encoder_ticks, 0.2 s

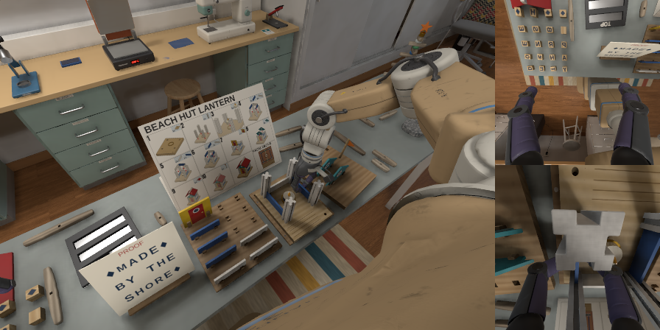R joints 74 60 -113 80 -51 0 25, 337 -481 39, 0 3 -100, 8 100 3, 1, tips 0 -10 145, 0 8 146. L joints 121 32 -102 115 -83 25 -97, 345 222 345, 0 0 -100, 0 -100 0, 126, tips 0 75 146, 0 -74 147. Torso joints 609. Base. Head -38 48. Camera 78 -49 680, 52 -41 -75, -62 -79 0
2892,2734,758,2955,1466,2044,2332,1,0,-10,145,0,8,146,3421,2406,891,3362,1102,2331,943,126,0,75,146,0,-74,147,609,0,0,2048,1615,2596

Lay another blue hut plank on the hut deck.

2892,2734,759,2957,1466,2043,2333,7,0,-14,145,0,12,146,3421,2406,891,3362,1102,2331,942,126,0,75,146,0,-74,147,609,0,0,2048,1615,2596
